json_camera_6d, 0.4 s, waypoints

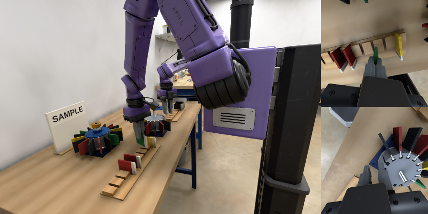R 40 23 846, 7 95 29, -90 19 -39, 19. L -82 112 627, 7 96 29, 71 -25 65, 5. Base. Camera 1231, -7 -95 -29
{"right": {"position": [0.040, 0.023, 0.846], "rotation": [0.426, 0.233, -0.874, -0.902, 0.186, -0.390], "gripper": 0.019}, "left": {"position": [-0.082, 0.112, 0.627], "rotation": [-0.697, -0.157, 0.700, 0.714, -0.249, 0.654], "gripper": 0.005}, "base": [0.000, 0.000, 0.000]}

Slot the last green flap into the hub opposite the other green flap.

{"right": {"position": [0.067, -0.009, 0.955], "rotation": [-0.369, 0.294, -0.882, -0.926, -0.040, 0.374], "gripper": 0.019}, "left": {"position": [-0.041, 0.059, 0.687], "rotation": [0.156, -0.295, 0.943, 0.985, -0.029, -0.172], "gripper": 0.000}, "base": [0.000, 0.000, 0.000]}
